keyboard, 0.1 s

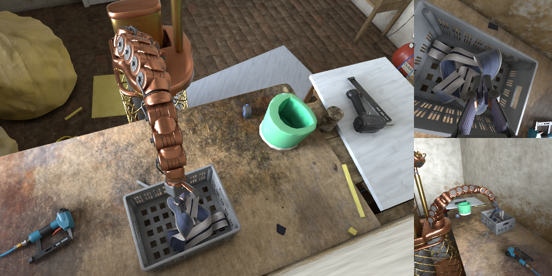R -50 972 264, 13 86 -49, -67 -29 -69, 2. Camera 1236, 4 87 50, 100 -4 0

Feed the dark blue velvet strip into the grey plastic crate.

> f18 i1 x2
